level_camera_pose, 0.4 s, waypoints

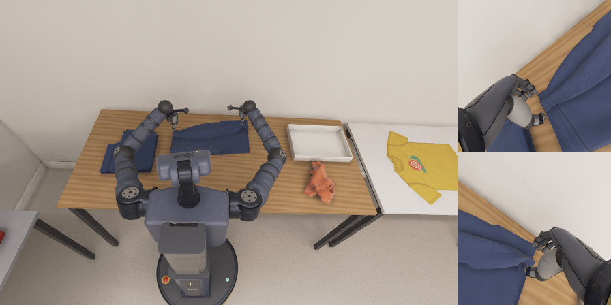R 150 1049 1048, 0 100 0, -1 0 100, 46, tips 15 16 125, 21 77 125, 4 77 125, -13 77 121, -28 79 109. L -253 1049 963, 0 98 -17, 2 -17 -98, 46, tips 15 -16 124, 21 -77 126, 4 -77 125, -13 -77 122, -27 -80 109. Base. Camera 1152, 5 80 60, 100 -7 0
R538762512500600500499500600046t500500500i500500500m500500500r500500500l500500500 L437762491500598483502483402046t500500500i500500500m500500500r500500500l500500500 B500500500

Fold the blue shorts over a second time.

R534763509500600500496500600033t500506500i500493500m500493500r500494500l500493500 L442763490500599485502485401034t500494500i500507500m500506500r500506500l500506500
